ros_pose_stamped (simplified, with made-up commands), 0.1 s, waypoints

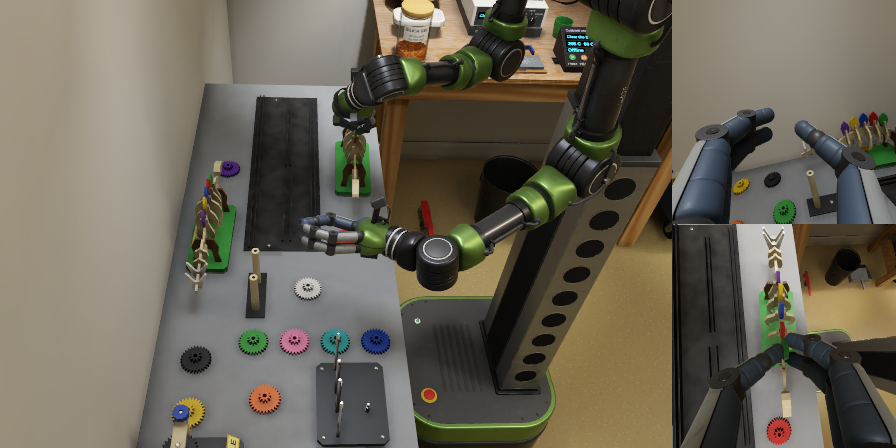R 412 -122 1050, -13 -49 -86, -99 4 13, 0, tips 0 -7 145, 12 10 146, -12 8 147. L 525 280 1128, 99 -5 12, -1 -94 -34, 22, tips 0 20 145, 12 -19 147, -12 -19 147. Base. Camera 546 1059 1945, -6 -69 -72, -100 4 5
right_pose: {position: {x: 0.4118, y: -0.1219, z: 1.0505}, orientation: {x: 0.680, y: -0.685, z: 0.131, w: 0.228}}
right_gripper: {position: 0.0000}
right_thumb: {thumb_x: 0.0000, thumb_y: -0.0071, thumb_z: 0.1451}
right_index: {index_x: 0.0115, index_y: 0.0097, index_z: 0.1465}
right_middle: {middle_x: -0.0115, middle_y: 0.0085, middle_z: 0.1468}
left_pose: {position: {x: 0.5251, y: 0.2804, z: 1.1276}, orientation: {x: -0.650, y: 0.132, z: -0.741, w: 0.110}}
left_gripper: {position: 0.0220}
left_thumb: {thumb_x: 0.0000, thumb_y: 0.0202, thumb_z: 0.1452}
left_index: {index_x: 0.0115, index_y: -0.0186, index_z: 0.1470}
left_middle: {middle_x: -0.0115, middle_y: -0.0192, middle_z: 0.1466}
base: {forward: 0.0000, left: 0.0000, turn_left: 0.000}

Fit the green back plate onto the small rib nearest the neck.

right_pose: {position: {x: 0.4098, y: -0.1198, z: 1.0245}, orientation: {x: 0.680, y: -0.685, z: 0.129, w: 0.229}}
right_gripper: {position: 0.0007}
right_thumb: {thumb_x: 0.0000, thumb_y: 0.0109, thumb_z: 0.1357}
right_index: {index_x: 0.0115, index_y: -0.0032, index_z: 0.1408}
right_middle: {middle_x: -0.0115, middle_y: -0.0065, middle_z: 0.1398}
left_pose: {position: {x: 0.5257, y: 0.2801, z: 1.1274}, orientation: {x: -0.650, y: 0.132, z: -0.740, w: 0.110}}
left_gripper: {position: 0.0218}
left_thumb: {thumb_x: 0.0000, thumb_y: 0.0203, thumb_z: 0.1452}
left_index: {index_x: 0.0115, index_y: -0.0185, index_z: 0.1471}
left_middle: {middle_x: -0.0115, middle_y: -0.0183, middle_z: 0.1468}
base: {forward: 0.0000, left: -0.0002, turn_left: 0.000}
